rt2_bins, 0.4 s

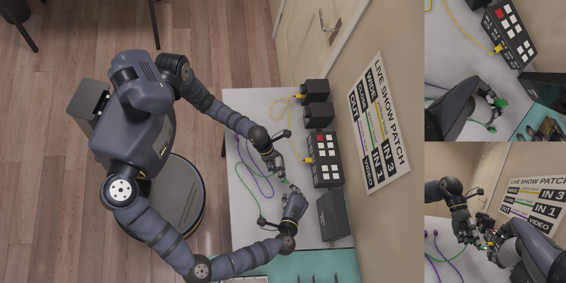R 586 21 971, -17 63 -76, 28 77 57, 13, tips 15 27 124, 15 67 125, 7 44 74, -10 40 66, -21 40 59. L 563 86 916, 57 -73 -37, -22 -57 79, 6, tips 15 -31 124, 16 -60 126, 6 -45 63, -10 -43 56, -22 -42 51. Base. Camera 388 -413 2322, -9 37 -93, 95 31 3

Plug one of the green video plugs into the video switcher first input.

0 130 120 143 128 128 128 221 128 128 128 128 128 128 128 128 128 128 128 128 128 127 129 120 202 108 202 116 178 255 128 128 128 128 128 128 128 128 128 128 128 128 128 128 128 128 128 128
